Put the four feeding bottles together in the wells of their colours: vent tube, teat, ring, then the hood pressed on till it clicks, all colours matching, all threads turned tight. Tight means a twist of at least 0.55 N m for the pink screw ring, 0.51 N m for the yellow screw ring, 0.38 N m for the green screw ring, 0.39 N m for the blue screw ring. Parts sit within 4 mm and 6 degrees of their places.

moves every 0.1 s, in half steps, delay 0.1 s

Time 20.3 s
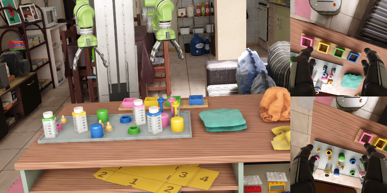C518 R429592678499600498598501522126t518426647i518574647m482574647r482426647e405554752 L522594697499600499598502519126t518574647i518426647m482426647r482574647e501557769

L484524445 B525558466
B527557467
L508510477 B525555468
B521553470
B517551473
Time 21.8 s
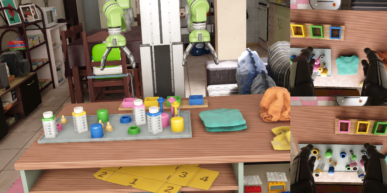C518 R462594665499600500600501495126t518426647i518574647m482574647r482426647e464552741 L557595658499600501600501491126t518574647i518426647m482426647r482574647e561558731

hold
L506498505
R507498500
hold
hold
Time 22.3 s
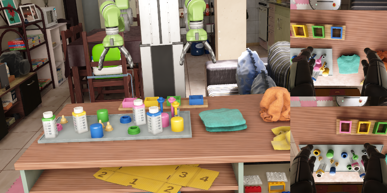C518 R460594667500600500600500493126t518426647i518574647m482574647r482426647e464552741 L554594659500600500600500490126t518574647i518426647m482426647r482574647e561558731

hold
hold
hold
hold
hold
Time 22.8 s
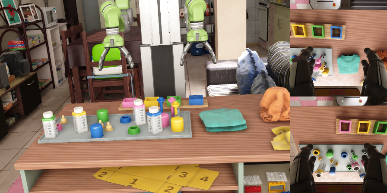C518 R460594666500600500600500494126t518426647i518574647m482574647r482426647e464552741 L554594658500600500600500490126t518574647i518426647m482426647r482574647e561558731

hold
hold
hold
hold
hold
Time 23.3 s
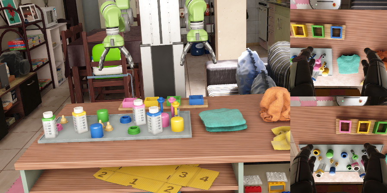C518 R460594666500600500600500494126t518426647i518574647m482574647r482426647e464552741 L555594658500600500600500490126t518574647i518426647m482426647r482574647e561558731

B501499500
B508493502
B519483506
B530474510
B537467512
B539465512
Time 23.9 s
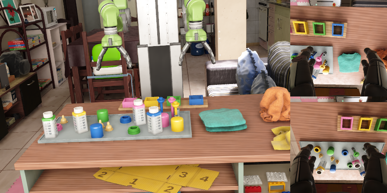C518 R456593660499600499600501495126t518426647i518574647m482574647r482426647e458552733 L551594653499600500600501492126t518574647i518426647m482426647r482574647e555558724

B536468511
B529475508
B517485505
hold
hold
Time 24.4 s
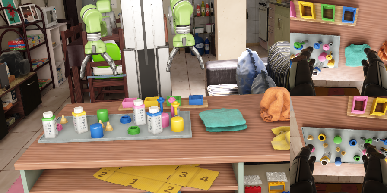C518 R442595639501600500600499499126t518426647i518574647m482574647r482426647e444552716 L537595636501600501600499495126t518574647i518426647m482426647r482574647e542558711

hold
hold
hold
hold
hold
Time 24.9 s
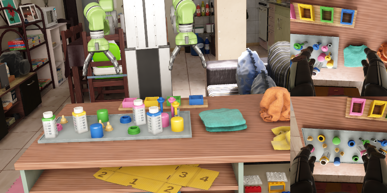C518 R445594642500600500600500499126t518426647i518574647m482574647r482426647e445552716 L540594639500600500600500495126t518574647i518426647m482426647r482574647e542558710

hold
hold
hold
hold
hold
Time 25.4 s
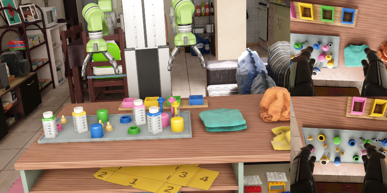C518 R444594641500600500600500499126t518426647i518574647m482574647r482426647e445552716 L539594638500600500600500495126t518574647i518426647m482426647r482574647e542558711

hold
hold
hold
R487498485t500504500i500496500m500496500r500504500
R471502462500502500500t500509500i500491500m500491500r500509500
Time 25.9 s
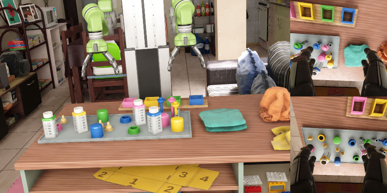C518 R444594641500600500600500499126t518426647i518574647m482574647r482426647e445552716 L539595638500600501600500495126t518574647i518426647m482426647r482574647e542558710

R452520434500504500500t500512500i500488500m500488500r500512500
R437538412500504500500t500510500i500489500m500489500r500511500
R430550405498504501500t500507500i500489500m500489500r500511500
R432556408497504499500t500505500i500489500m500489500r500511500
R442566423496504501500t500505500i500489500m500489500r500511500
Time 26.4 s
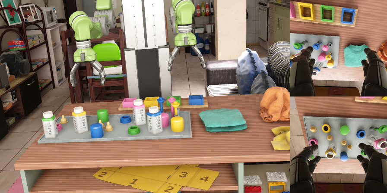C518 R430602622500600502600500496102t518440647i518559647m482559647r482441647e439550698 L539595638500600500600500495126t518574647i518426647m482426647r482574647e542558710

R457572442496504501500t500506500i500489500m500489500r500511500
R476562468t500507500i500489500m500489500r500511500
R492540488t500508500i500489500m500489500r500511500
R500520500t500509500i500489500m500489500r500511500
Rt500509500i500490500m500490500r500510500
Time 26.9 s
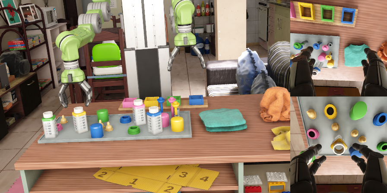C518 R420618609501600501600500493076t518450647i518542647m482542647r482458647e433544684 L539594638500600500600500495126t518574647i518426647m482426647r482574647e542558711

R501500504t500509500i500495500m500495500r500505500
Rt500509500i500496500m500496500r500504500
Rt500503499
Rt500508498i500484496m500484496r500516496
Rt500502500i500499500m500499500r500501500
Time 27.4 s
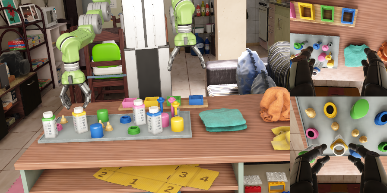C518 R420619609500600500600500494054t518463647i518533647m482533647r482467647e433545684 L539594638500600500600500495126t518574647i518426647m482426647r482574647e542558711

Rt500505500
Rt500502501
Ri500503500m500503500r500497500
R501500504t500502500i500496500m500496500r500504500
R502508503t500505500i500494500m500494500r500506500
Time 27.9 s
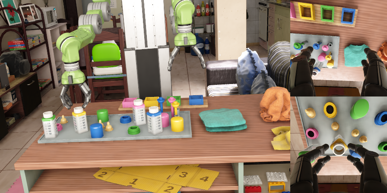C518 R420619609500600500600500494047t518468647i518531647m482531647r482469647e433545684 L539594638500600500600500495126t518574647i518426647m482426647r482574647e542558711

R503514505t500505500
R503516505498500501500t500505500i500495500m500495500r500505500
R502514506t500505500i500494500m500494500r500506500
R501510504t500505500i500494500m500494500r500506500
R499504503t500505500i500494500m500494500r500506500
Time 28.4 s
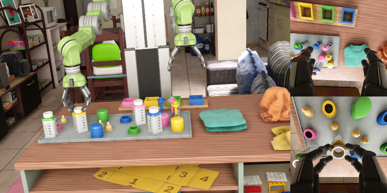C518 R421623609500600500600500493033t518475647i518524647m482524647r482476647e433547685 L539594638500600500600500495126t518574647i518426647m482426647r482574647e542558711

Rt500505500i500494500m500494500r500506500
Rt500505500i500494500m500494500r500506500
Rt500505500i500494500m500494500r500506500
Rt500505500i500499499m500499499r500501499
Rt500503498i500494497m500494497r500507497
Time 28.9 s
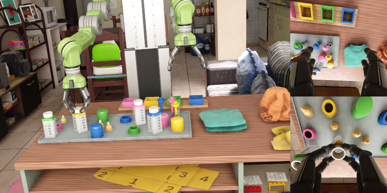C518 R421624609500600500600500493019t518482647i518517647m482517647r482482648e433546684 L539594638500600500600500495126t518574647i518426647m482426647r482574647e542558711

Rt500508496i500486494m500486494r500514494
Rt500512494i500478491m500479491r500521491
R501494504t500513495
R502474506
R505450507i500482492
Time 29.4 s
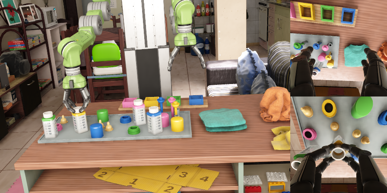C518 R421624609500600500600500493015t519484646i518514646m482514646r482485646e433546684 L539594638500600500600500495126t518574647i518426647m482426647r482574647e542558711

R510418510500498500500
R518396519500494500500
R533390533500488500500
R550400548503484501500
R568426563503480501500
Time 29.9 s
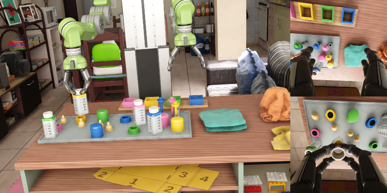C518 R425602612500600498600500498014t519484646i518514646m482514646r482485646e436546690 L539594638500600501600500495126t518574647i518426647m482426647r482574647e542558711

R581454575503476501500
R588480582503472501500
R591496586502470499500
R592502587503470498500
R591502586504472499500
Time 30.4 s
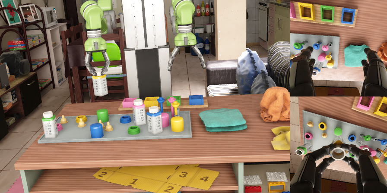C518 R446591631500600498598501521014t519484646i518514646m482514646r482485646e446550707 L539594638500600501600500495126t518574647i518426647m482426647r482574647e542558710

R590500584503472501500
R591500583503470501500
R592502584502470499500e520494561 Le501502497
R591504586502472499500e517502556
R589506587502472499500
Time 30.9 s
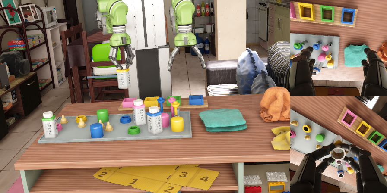C518 R471591653500600499589501546014t519484646i518514646m482514646r482485646e453552726 L539594638500600501600500495126t518574647i518426647m482426647r482574647e542558710

R587516583503472501500
R582536577503474501500
R574562568502476499500e506536533
R551580550502482499500
R530586530502490499500
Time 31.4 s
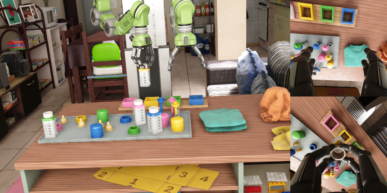C518 R494599674499600499575501566014t519484646i518514646m482514646r482485646e456558738 L539594638500600500600500495126t518574647i518426647m482426647r482574647e542558710

R513568515501496497500
R503542508
R499518503
hold
Rt499512495i501482492m501482492r501520491
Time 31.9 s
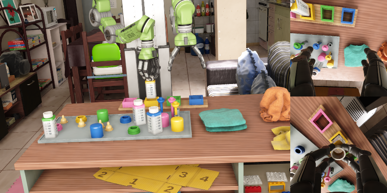C518 R498614678500600500572500569014t519484646i518514646m482514646r482485646e456566741 L539595638500600501600500495126t518574647i518426647m482426647r482574647e542558710

Ri501482492m501482492r501520491
Ri501482492m501482492r501520491
Ri501482492m501482492r501520491
Ri501482492m501482493r501520492
hold
Ri501482492m501482493r501520492
Ri501482492m501482492r501520491
Ri501482492m501482492r501520491
